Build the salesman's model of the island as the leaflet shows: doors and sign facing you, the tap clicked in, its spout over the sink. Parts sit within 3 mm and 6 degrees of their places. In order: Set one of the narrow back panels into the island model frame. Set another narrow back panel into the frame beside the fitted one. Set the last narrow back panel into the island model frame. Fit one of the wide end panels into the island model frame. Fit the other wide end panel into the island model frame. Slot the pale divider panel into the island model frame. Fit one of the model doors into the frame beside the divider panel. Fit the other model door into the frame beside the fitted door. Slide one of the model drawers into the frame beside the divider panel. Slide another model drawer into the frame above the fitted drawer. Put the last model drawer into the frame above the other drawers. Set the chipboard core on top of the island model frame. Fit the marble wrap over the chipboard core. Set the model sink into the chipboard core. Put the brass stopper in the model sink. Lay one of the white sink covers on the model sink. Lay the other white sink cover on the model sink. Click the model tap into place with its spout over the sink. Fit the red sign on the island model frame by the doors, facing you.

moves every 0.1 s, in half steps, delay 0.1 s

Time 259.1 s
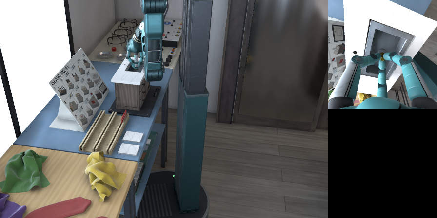C533 R461734720500600499592500461007t500488652i510506652m490506652e487711658

R500510500m510493494
R500510500m510493494
R500506500m510493494
R500502500503500500500m510493494
Rm510493494
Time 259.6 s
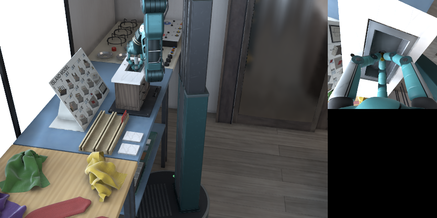C533 R461736720500600499592500462007t500488652i510506652m490506652e487711657

R500500500500500500500i491494494m510493494
Ri491494494m510493494
Ri490494494m509493494
Rt500506497i493495496m507495496
Rt500502499i498498499m503498499
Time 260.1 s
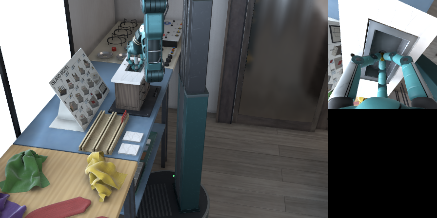C533 R461736720500600500592500461007t500488652i510506652m490506652e487711656

R500498500t500499500i501500500m499500500
R500494500t500499500i501501500m499501500
R500492500t500499500
R501488501
R501484501t500502500i498499500m502499500
R500486500t500505500i496498500m504498500
